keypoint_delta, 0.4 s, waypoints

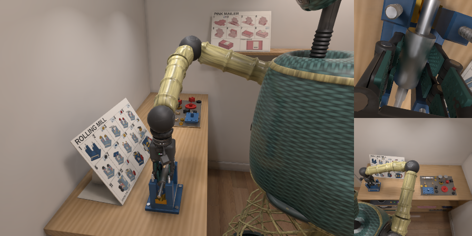R -52 514 575, 0 100 0, -99 0 14, 33. Base. Camera 624, -1 44 90, 100 1 0

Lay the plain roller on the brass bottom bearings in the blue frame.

R501522500490501501509501499 B500500500
